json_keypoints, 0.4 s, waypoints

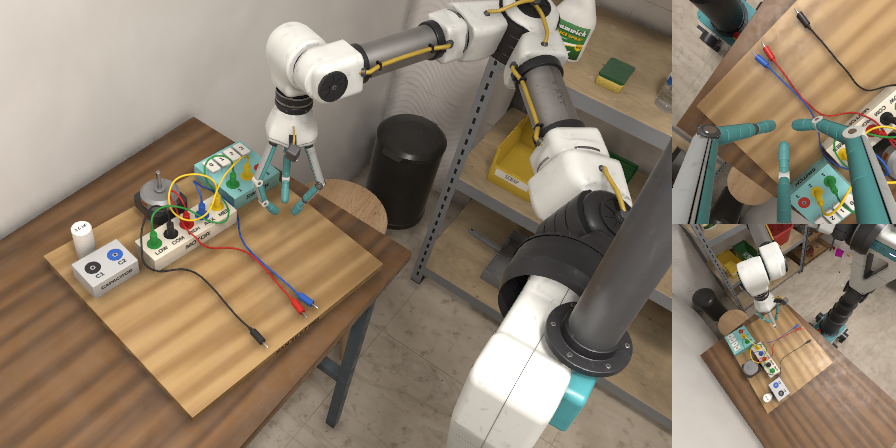R 501 -176 965, -8 9 -99, 99 14 -7, 25, tips 0 -19 199, 17 9 200, -17 10 199. Camera 64 488 1807, 30 -60 -74, -81 -57 13
{"arm": {"points": [510.8, -187.6, 1083.8, 478.7, -179.5, 966.3, 523.6, -173.2, 963.2], "thumb": [0.0, -18.9, 199.4], "index": [16.6, 9.2, 199.8], "middle": [-16.8, 9.8, 199.4]}}

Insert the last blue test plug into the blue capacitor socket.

{"arm": {"points": [497.6, -131.5, 1027.7, 412.6, -127.7, 940.1, 450.7, -126.9, 915.0], "thumb": [0.0, -19.3, 199.5], "index": [17.0, 9.5, 199.8], "middle": [-16.6, 9.7, 199.3]}}
